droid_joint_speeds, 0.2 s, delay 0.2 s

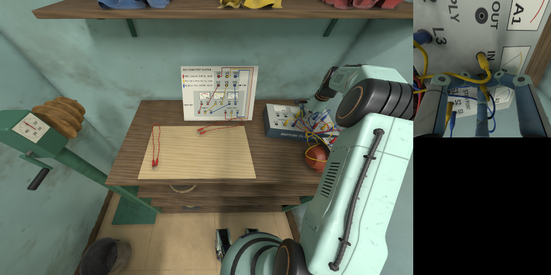R joints 29 43 63 2 55 9, 586 -331 994, 17 -14 -98, 77 -60 22, 7, tips 0 -11 131, 10 6 132, -10 6 131. Torso joints 279. Base. Camera 43 212 1521, 61 -1 -80, -1 -100 0

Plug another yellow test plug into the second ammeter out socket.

[0.01, -0.15, 0.03, 0.00, 0.11, 0.00, 1.00, 0.000, 0.000, 0.000, 0.000, 0.000, 0.000, 0.000, 0.000, 0.000, 0.000, 0.000, 0.000, 0.00]
